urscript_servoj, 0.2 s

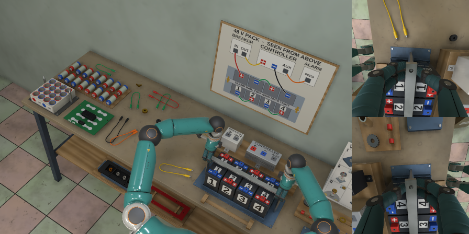R joints 124 59 -91 78 -70 88 44, 579 -184 149, 0 0 -100, -100 0 0, 16, tips 0 -16 145, 12 18 146, -12 18 146. L joints 130 58 -100 79 -65 84 44, 576 179 150, 0 1 -100, 100 0 0, 16, tips 0 19 145, 12 -15 146, -12 -15 146. Torso joints 421. Base. Camera -488 -217 1603, 60 34 -73, 54 -84 5
servoj([2.1688, 1.0240, -1.5943, 1.3663, -1.2212, 1.5365, 0.7766]) # right
rq_move(222) # right
set_thumb([0.000, -0.016, 0.145]) # right
set_index([0.012, 0.018, 0.146]) # right
set_middle([-0.012, 0.018, 0.146]) # right
servoj([2.2625, 1.0096, -1.7444, 1.3786, -1.1380, 1.4693, 0.7691]) # left
rq_move(222) # left
set_thumb([0.000, 0.019, 0.145]) # left
set_index([0.012, -0.015, 0.146]) # left
set_middle([-0.012, -0.015, 0.146]) # left
set_torso([0.421])
set_base([0.000, 0.000, 0.0000])

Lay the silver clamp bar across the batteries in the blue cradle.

servoj([2.1601, 1.0236, -1.5953, 1.3707, -1.2253, 1.5278, 0.7783]) # right
rq_move(253) # right
set_thumb([0.000, 0.004, 0.136]) # right
set_index([0.012, 0.001, 0.139]) # right
set_middle([-0.012, 0.002, 0.140]) # right
servoj([2.2532, 1.0126, -1.7464, 1.3895, -1.1451, 1.4570, 0.7746]) # left
rq_move(253) # left
set_thumb([0.000, -0.002, 0.136]) # left
set_index([0.012, 0.000, 0.140]) # left
set_middle([-0.012, 0.002, 0.140]) # left
